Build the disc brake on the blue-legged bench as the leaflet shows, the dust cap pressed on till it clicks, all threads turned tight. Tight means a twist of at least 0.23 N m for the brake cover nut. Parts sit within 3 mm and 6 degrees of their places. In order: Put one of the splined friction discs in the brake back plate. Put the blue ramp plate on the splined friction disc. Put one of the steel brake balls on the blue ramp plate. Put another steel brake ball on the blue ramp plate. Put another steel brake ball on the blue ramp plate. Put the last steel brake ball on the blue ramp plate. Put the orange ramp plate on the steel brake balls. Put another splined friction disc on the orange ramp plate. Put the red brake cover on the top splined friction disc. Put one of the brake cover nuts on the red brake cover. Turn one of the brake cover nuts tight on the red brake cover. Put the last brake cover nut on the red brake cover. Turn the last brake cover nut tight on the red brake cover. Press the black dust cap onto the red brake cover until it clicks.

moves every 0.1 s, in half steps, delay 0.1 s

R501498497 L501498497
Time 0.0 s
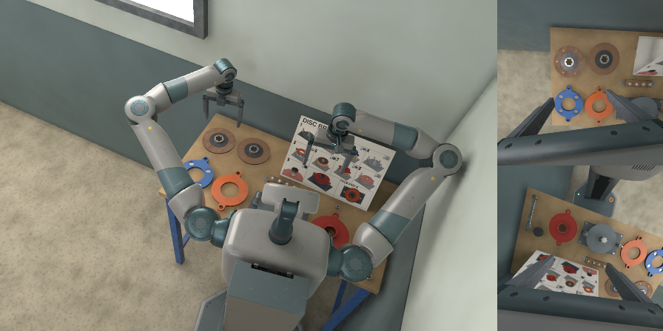C553 R593778458500600500403500524128e672726431 L498795524500600500597500476128e429740475

B500503501
B499509504
B498519508
B497529513
B496538517
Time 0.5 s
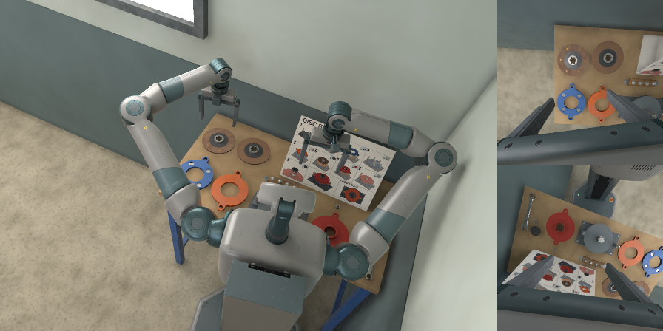C553 R587778459499600500403499522128e667726433 L491795524499600500598500478128e424740474

B495546520
B494553523
B493558526
B492562528
B492566529
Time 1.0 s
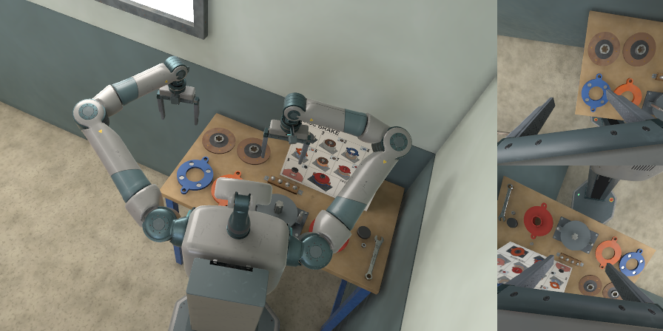C553 R550778466500600500401500514128e635726445 L448795522500600500599500486128e389740468

B492568530
B492569530
B491568530
B492566529
B492562528
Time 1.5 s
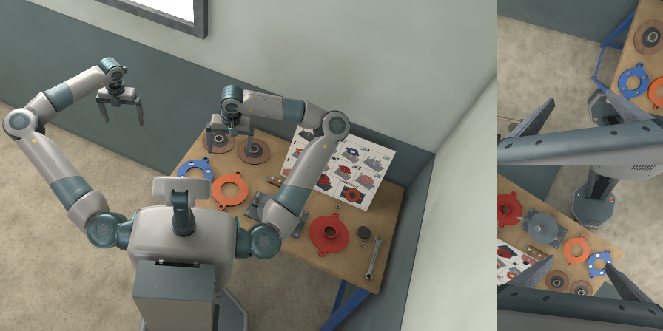C553 R500778470500600500400500503128e588726459 L393796514500600500600500498128e341740453

B493557526
B494551523
B495544520
R506500499 B496536516
B497528512
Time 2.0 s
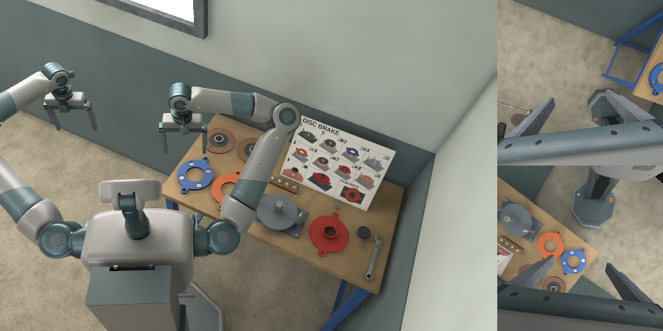C553 R462778468500600500400500494128e549726466 L352796503501600500600499506128e304740437

B498518508
B499509504
hold
hold
hold
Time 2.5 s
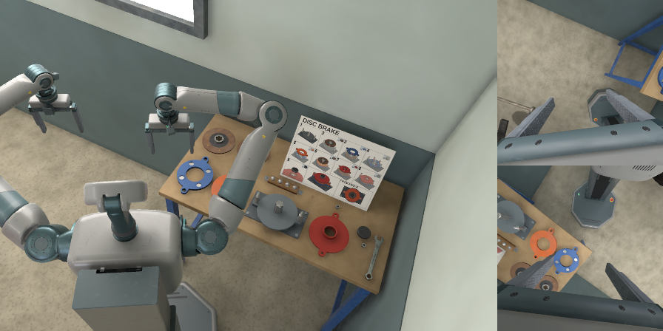C553 R454778468500600500400500492128e538727467 L343795500500600500600500508128e293740432

hold
hold
hold
hold
hold
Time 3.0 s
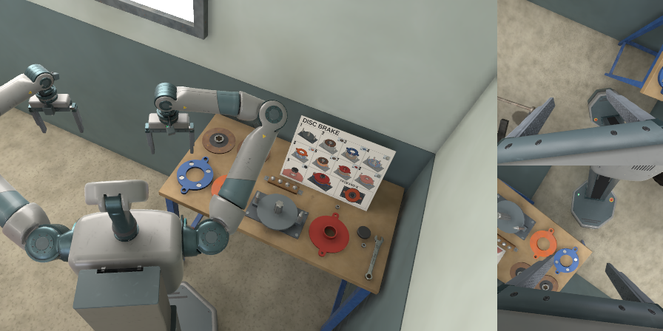C553 R454778468500600500400500492128e537726467 L342795500500600500600500508128e293740432

R525514516500502500496
R547528536500506500490
R573546558500510500500
R591558573500512500494e577566487
R600564582500512500500e581568480
